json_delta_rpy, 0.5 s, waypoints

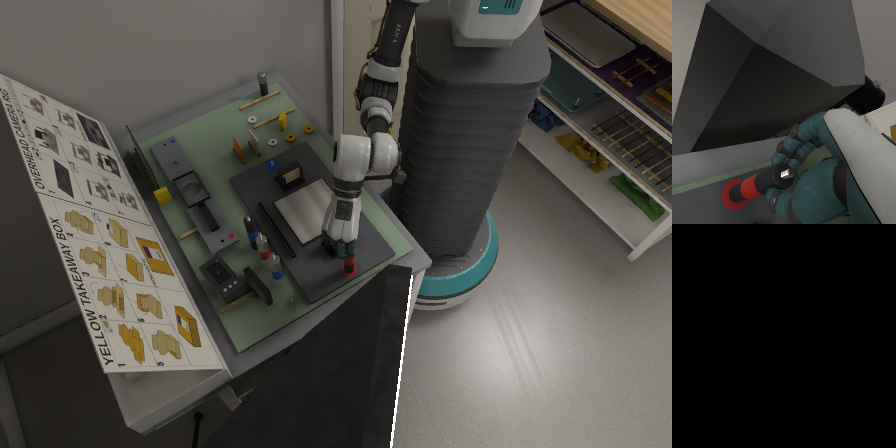R 503 -308 949, 0 1 -100, 99 -15 0, 18, tips 14 30 124, 23 64 125, 6 62 124, -9 40 59, -21 39 53. Base. Camera 1063 -298 1948, -52 -4 -85, -6 100 -1

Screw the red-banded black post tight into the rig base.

{"arm": {"position": {"x": 1.3, "y": 1.0, "z": 0.7}, "rotation": {"roll": -0.8, "pitch": -0.1, "yaw": -31.9}, "grip": 0.04, "thumb": {"thumb_x": 5.0, "thumb_y": 12.0, "thumb_z": -3.0}, "index": {"index_x": -0.7, "index_y": -4.9, "index_z": -1.8}, "middle": {"middle_x": -0.1, "middle_y": -3.1, "middle_z": -1.0}, "ring": {"ring_x": -1.0, "ring_y": 1.0, "ring_z": -2.0}, "little": {"little_x": -0.4, "little_y": 1.9, "little_z": -1.9}}, "base": {"forward": 0.2, "left": -0.2, "turn_left": 0.0}}
